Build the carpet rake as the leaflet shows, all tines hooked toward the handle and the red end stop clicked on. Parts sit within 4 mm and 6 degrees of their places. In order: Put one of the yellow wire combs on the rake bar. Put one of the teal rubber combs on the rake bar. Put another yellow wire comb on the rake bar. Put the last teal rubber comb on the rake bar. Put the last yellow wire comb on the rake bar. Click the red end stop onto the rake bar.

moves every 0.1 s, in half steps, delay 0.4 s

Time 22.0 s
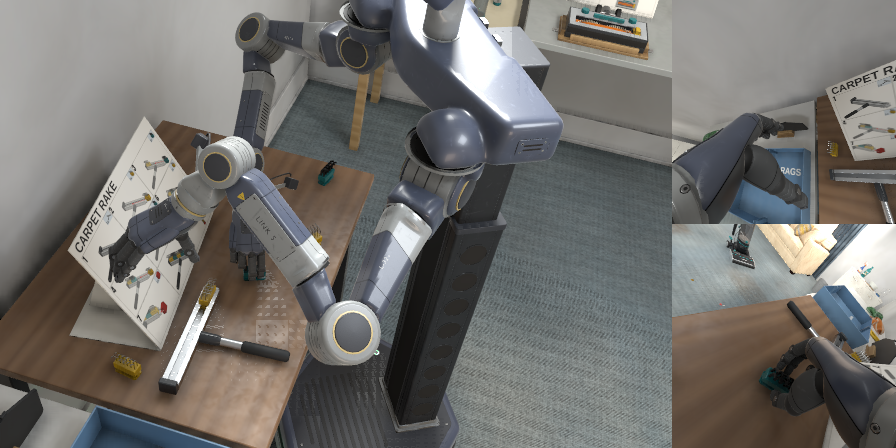C544 R480798523500600500518500402026t515526624i524568625m506567625r490540566l479539559e475708615 L446716449500600500597500525096t515512623i521394624m504394625r487393622l472396602e521707411

Rt501515496i499495498m499495497r500500497l500500497
Rl501500497
Rt501515496i499494498m499493498r500500497
R503494499t501514496i499493498r500500497l501501498
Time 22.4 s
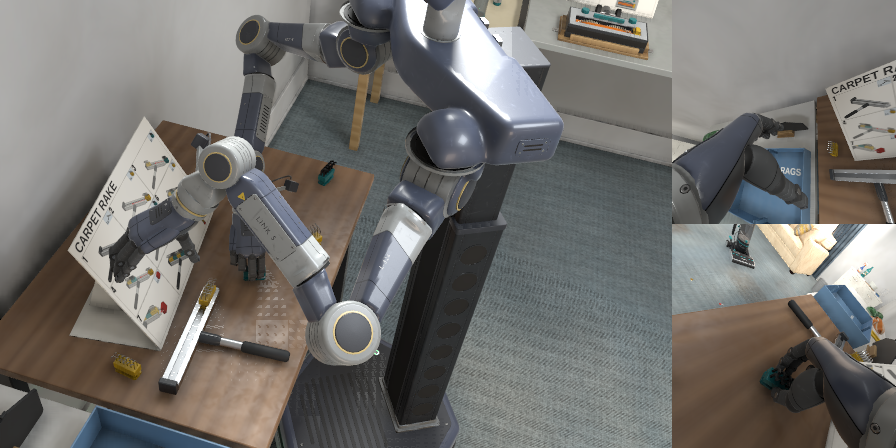C544 R480799523500600500518500402020t515528625i524563626m506562626r490540566l479539559e475708614 L446716448500600500597500525096t515512623i521394624m504394625r487393622l472396602e521707411

R503466499l500500498e492478505
R502432501r500500497l500500498e488454512
R502406501500502500500m500493497l500500498e491442518
R500400500500506500500e497444521
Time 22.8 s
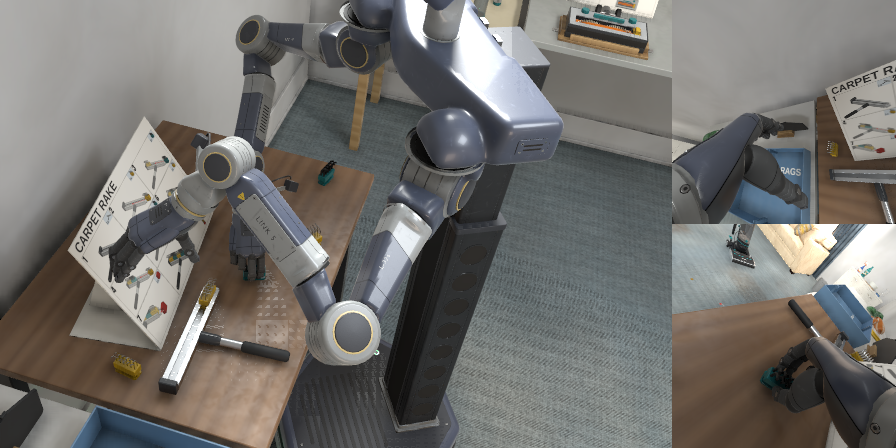C544 R480799523500600500518500402018t515530624i524563625m506562625r490540563l479539557e475708614 L446716449500600500597500525096t515512623i521394624m504394625r487393622l472396602e521707411

R497418498498518499500r500501497l500501498e503460518
R492446498501530498500
R489476498501536498500
R489496498500538500500r500501499l500501499
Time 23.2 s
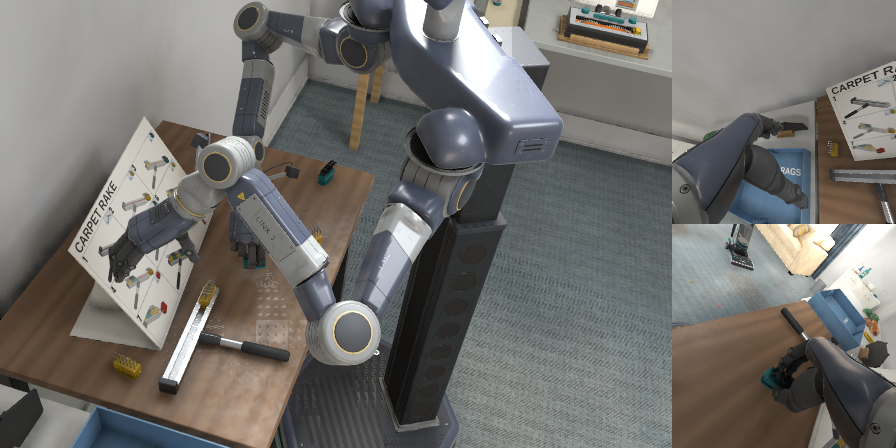C544 R480784523500600500516500401017t515530624i523563625m506562626r490540559l479540554e474697618 L446716449500600500597500525096t515512623i521394624m504394625r487393622l472396602e521707411

R489504498500538500500
R488504497500538500500
R489504496500538500500t500513496r500501499
R490504497499538502500
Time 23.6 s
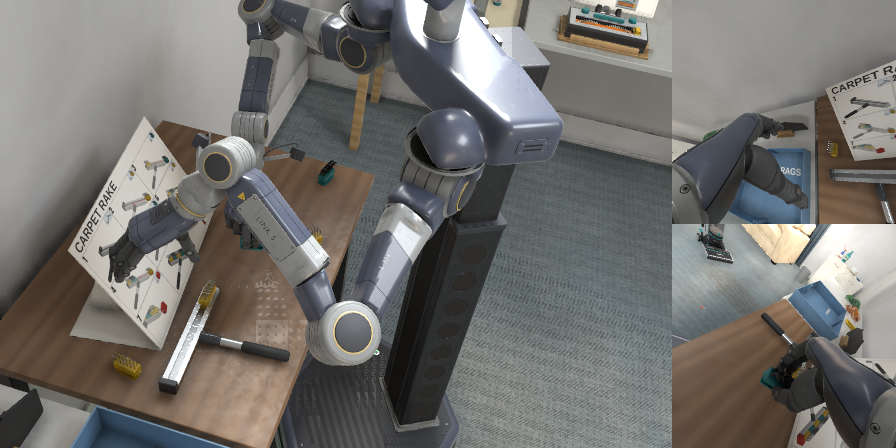C544 R478774523500600500498500400017t515530624i523563625m506562625r490541557l478541552e477697622 L446716448500600500597500525096t515512623i521394624m504394625r487393622l472396602e521707411

R489504498499538502500
R489504498500538500500
R489504498500538500500
R489504498502538501500
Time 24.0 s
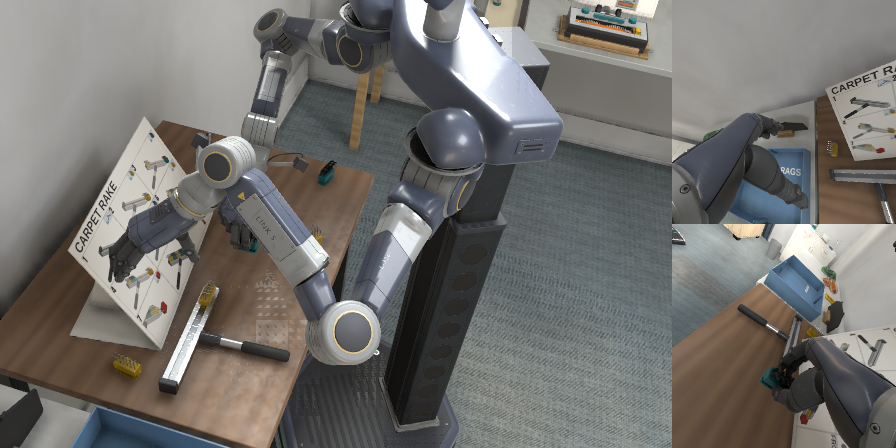C544 R475775522501600500470500405017t515530624i523563625m506562625r490542557l478542551e486711624 L446716449500600500597500525096t515512623i521394624m504394625r487393622l472396602e521707411

R489504498502536501500
R488504497500536500500
R488506497500538500500
R489506498500538500500
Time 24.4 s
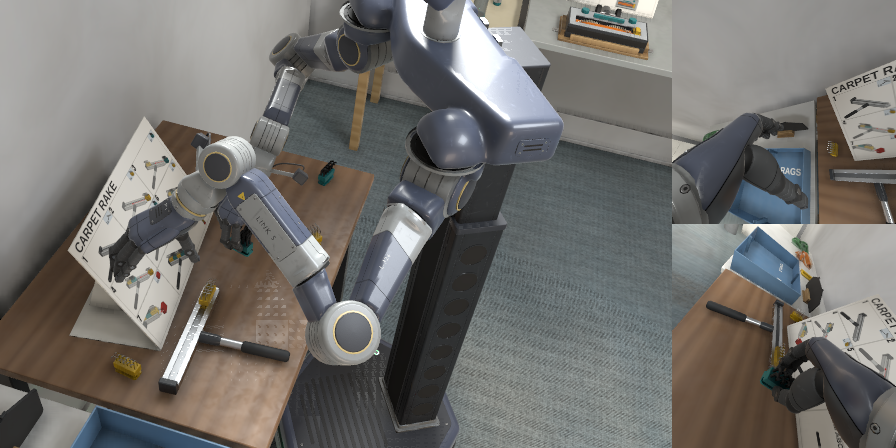C544 R472776521501600499443500418017t515530624i523562625m506562625r490542556l478542551e495724622 L446716449500600500597500525096t515512623i521394624m504394625r487393622l472396602e521707411

R489504498502536501500
R489504498502536501500
R489504498500538500500
R489504498500538500500
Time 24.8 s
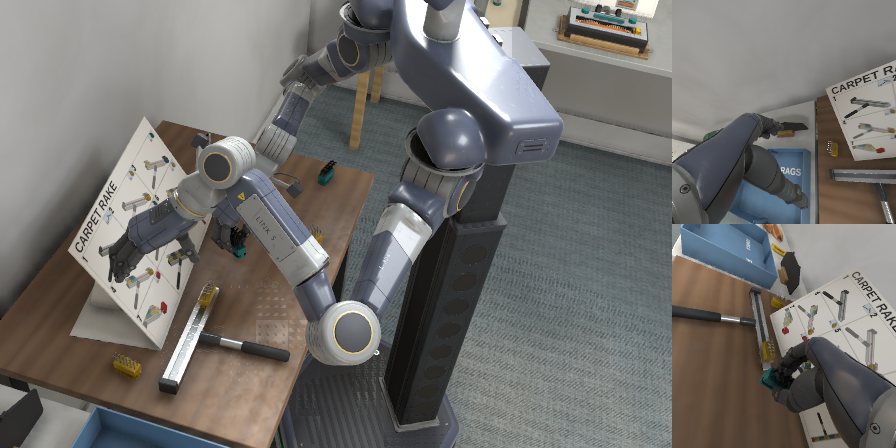C544 R469777521501600500423500437017t515530624i523562625m506562625r490542556l478542551e502734616 L446716448500600500597500525096t515512623i521394624m504394625r487393622l472396602e521707411

R490504497500538500500
R489504498502536501500
R488504497502536501500
R488504497500538500500e521522445
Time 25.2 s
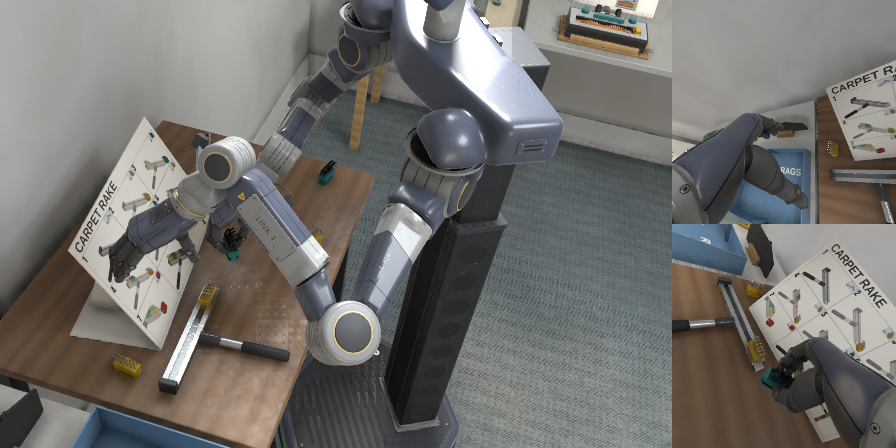C544 R466778520501600500407501464017t515530624i523562625m506562625r490542556l478542551e508744604 L446716448500600500597500525096t515512623i521394624m504394625r487393622l472396602e521707411

R489506498500538500500
R491506499501536503500
R493504500499530502500
R495500501500522500500
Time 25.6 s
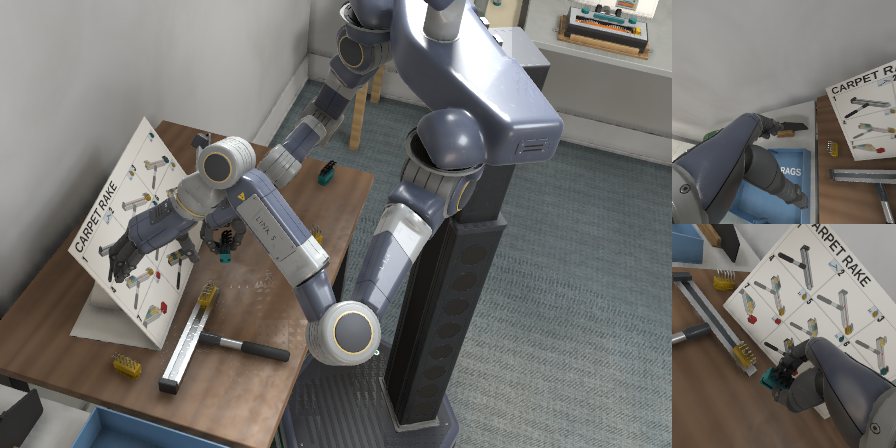C544 R463779519501600500400501492017t515530624i523562625m506562625r490542556l478542551e514750593 L446716448500600500597500525096t515512623i521394624m504394625r487393622l472396602e521707411

R497500501500512500500
hold
hold
hold
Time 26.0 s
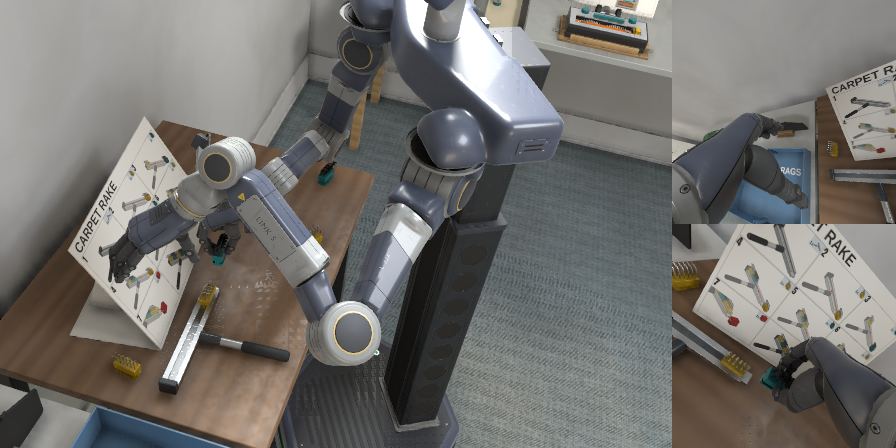C544 R461781519501600500401501517017t515530624i523562625m506562625r490542556l478542551e514752585 L446716448500600500597500525096t515512623i521394624m504394625r487393622l472396602e521707411

hold
R498526499500498500500
R497552498502496501500
R499564497e521506503
R499560497e514504504
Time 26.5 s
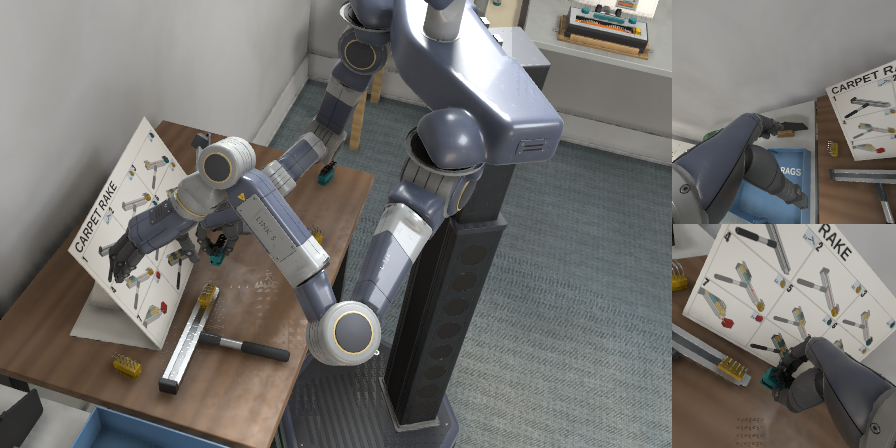C544 R461781519500600500402500520017t515530624i523562625m506562625r490542556l478542551e514752585 L446716448500600500597500525096t515512623i521394624m504394625r487393622l472396602e521707411

R500546496e504502500
R499526490
R498512485
R496502479
